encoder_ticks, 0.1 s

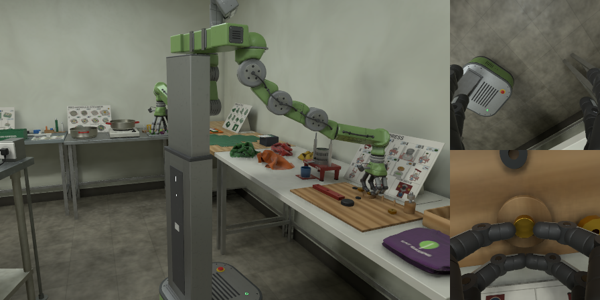R joints 30 45 9 26 151 97 48, 576 -483 23, 0 0 -100, 30 95 0, 16, tips 19 -16 131, 18 16 130, -18 6 130, -18 -5 131. L joints 100 -10 75 52 110 160 -134, 5 617 201, 0 0 -100, 81 59 0, 126, tips 18 74 147, 18 -74 147, -18 -74 147, -18 74 147. Torso joints 763. Base. Camera -751 -1316 530, 52 82 -22, 85 -53 1
2389,2560,2153,2349,3761,3148,2599,16,19,-16,131,18,16,130,-18,6,130,-18,-5,131,3189,1933,2906,2636,3295,3867,519,126,18,74,147,18,-74,147,-18,-74,147,-18,74,147,763,0,0,2048

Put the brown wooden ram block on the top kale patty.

2388,2560,2151,2348,3762,3147,2600,1,19,-9,128,18,6,126,-18,-4,125,-18,4,125,3189,1933,2906,2636,3294,3867,519,126,18,74,147,18,-74,147,-18,-74,147,-18,74,147,763,0,0,2048
